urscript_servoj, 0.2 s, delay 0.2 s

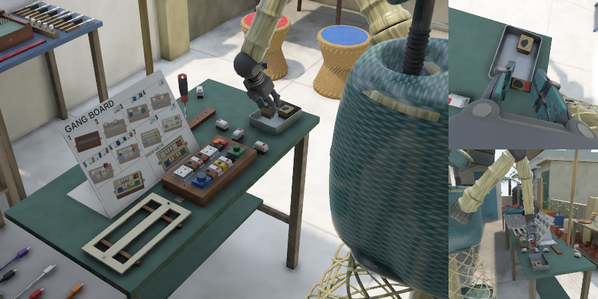R joints 141 20 11 129 -76 -56 -12, 537 -348 923, -11 -52 -85, -98 20 1, 40. Torso joints 641. Base. Camera -110 1146 1905, 39 -71 -59, -88 -47 -2
servoj([2.4559, 0.3420, 0.1859, 2.2541, -1.3253, -0.9721, -0.2150])
rq_move(163)
set_torso([0.641])
set_base([0.000, 0.000, 0.0000])

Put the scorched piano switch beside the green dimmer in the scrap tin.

servoj([2.4779, 0.4236, 0.0440, 2.2439, -1.4301, -0.9295, -0.2610])
rq_move(184)
set_torso([0.640])
set_base([0.000, 0.000, 0.0001])
